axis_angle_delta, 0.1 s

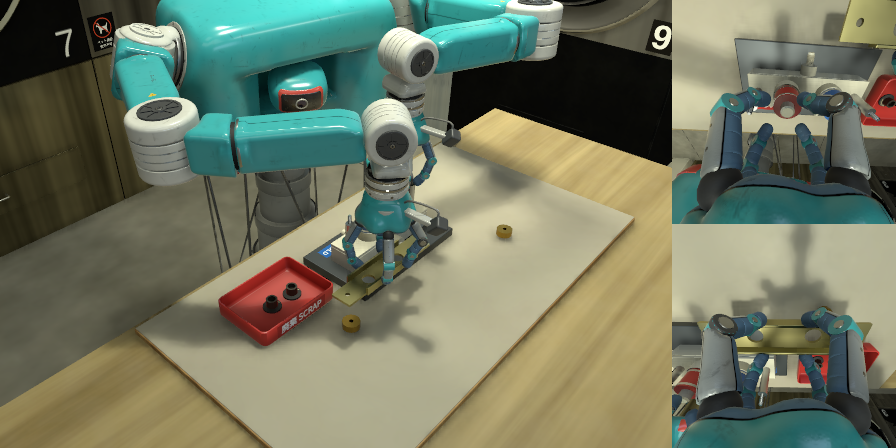R 525 -99 884, 0 1 -100, -48 -88 -1, 56, tips 0 -33 123, 33 0 123, 0 36 123, -36 0 123. L 398 22 919, 1 0 -100, 90 -43 1, 42, tips 0 28 123, 28 0 123, 0 -28 123, -28 0 123. Base. Camera 1110 -539 1477, -69 42 -58, 52 85 -1

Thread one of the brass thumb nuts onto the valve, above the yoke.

right position: -4.9 3.3 2.6; rotation: -0.26 0.69 -0.67 0.7; gripper: 4.1; thumb: 0.0 1.2 -0.3; index: -1.9 0.0 -0.7; middle: 0.0 -2.2 -0.7; ring: 2.1 0.0 -0.6
left position: 1.7 3.4 0.5; rotation: 0.00 0.00 1.00 17.5; gripper: 3.9; thumb: 0.0 -0.2 -0.1; index: -0.3 0.0 -0.1; middle: 0.0 0.3 -0.1; ring: 0.4 0.0 -0.1
base: 0.0 0.0 0.0
